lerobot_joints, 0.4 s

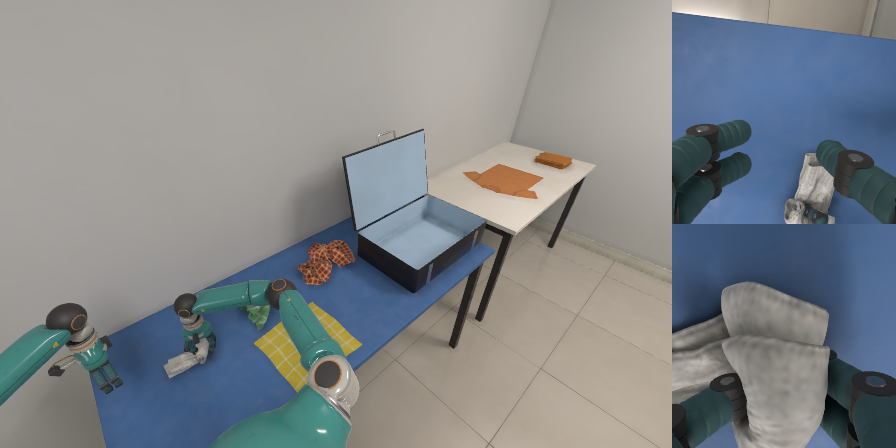R joints 113 41 -81 74 -88 84 -10, 594 -66 20, 0 -1 -100, -38 -92 1, 6, tips 0 -19 145, 12 4 146, -12 4 146. L joints 136 67 -89 94 -68 91 58, 532 172 204, 1 -1 -100, 100 6 1, 40, tips 0 29 146, 12 -28 146, -12 -28 146. Torso joints 365. Base. Camera -232 22 1011, 63 -53 -56, -65 -76 -1
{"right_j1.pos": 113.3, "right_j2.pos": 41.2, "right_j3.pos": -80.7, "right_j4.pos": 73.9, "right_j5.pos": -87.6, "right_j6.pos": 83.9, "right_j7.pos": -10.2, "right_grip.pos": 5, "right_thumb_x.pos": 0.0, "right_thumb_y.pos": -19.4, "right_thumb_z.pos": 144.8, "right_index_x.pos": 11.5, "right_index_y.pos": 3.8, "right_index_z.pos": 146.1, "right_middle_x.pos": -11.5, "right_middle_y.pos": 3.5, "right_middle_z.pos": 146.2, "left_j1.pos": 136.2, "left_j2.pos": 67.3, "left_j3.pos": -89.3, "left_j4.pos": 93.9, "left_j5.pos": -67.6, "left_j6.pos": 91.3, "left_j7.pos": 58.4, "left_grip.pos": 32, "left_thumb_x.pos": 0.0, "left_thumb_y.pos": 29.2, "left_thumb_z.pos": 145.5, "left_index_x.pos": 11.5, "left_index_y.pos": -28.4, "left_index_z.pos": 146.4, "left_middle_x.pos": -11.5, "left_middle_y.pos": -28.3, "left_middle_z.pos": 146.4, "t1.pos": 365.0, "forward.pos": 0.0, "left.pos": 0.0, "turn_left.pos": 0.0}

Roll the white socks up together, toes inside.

{"right_j1.pos": 109.1, "right_j2.pos": 60.1, "right_j3.pos": -71.8, "right_j4.pos": 93.5, "right_j5.pos": -81.5, "right_j6.pos": 76.5, "right_j7.pos": -10.5, "right_grip.pos": 0, "right_thumb_x.pos": 0.0, "right_thumb_y.pos": 14.5, "right_thumb_z.pos": 126.8, "right_index_x.pos": 11.5, "right_index_y.pos": -20.8, "right_index_z.pos": 131.5, "right_middle_x.pos": -11.5, "right_middle_y.pos": -22.8, "right_middle_z.pos": 130.4, "left_j1.pos": 136.1, "left_j2.pos": 67.4, "left_j3.pos": -89.3, "left_j4.pos": 93.9, "left_j5.pos": -67.6, "left_j6.pos": 91.3, "left_j7.pos": 58.2, "left_grip.pos": 32, "left_thumb_x.pos": 0.0, "left_thumb_y.pos": 29.5, "left_thumb_z.pos": 145.4, "left_index_x.pos": 11.5, "left_index_y.pos": -28.7, "left_index_z.pos": 146.4, "left_middle_x.pos": -11.5, "left_middle_y.pos": -28.7, "left_middle_z.pos": 146.3, "t1.pos": 365.0, "forward.pos": 0.0, "left.pos": -0.1, "turn_left.pos": 0.0}
